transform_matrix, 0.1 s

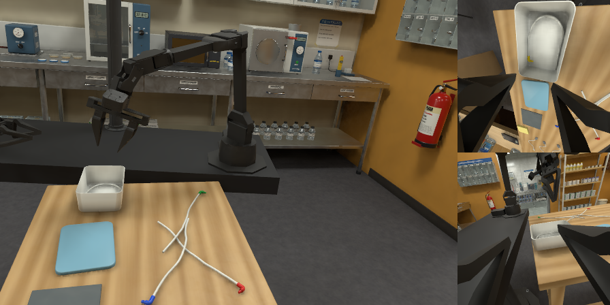R 283 -115 971, -6 99 -12, 99 7 13, 66. L 347 95 985, 21 -26 -94, 9 97 -25, 50. Camera 1197 289 1332, -92 12 -38, 9 99 10
right matrix: -0.136 0.989 -0.060 0.283 0.109 0.075 0.991 -0.115 0.985 0.129 -0.118 0.971; gripper: 0.066
left matrix: -0.973 0.086 0.214 0.347 0.028 0.965 -0.260 0.095 -0.229 -0.247 -0.941 0.985; gripper: 0.050

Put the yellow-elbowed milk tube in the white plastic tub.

done
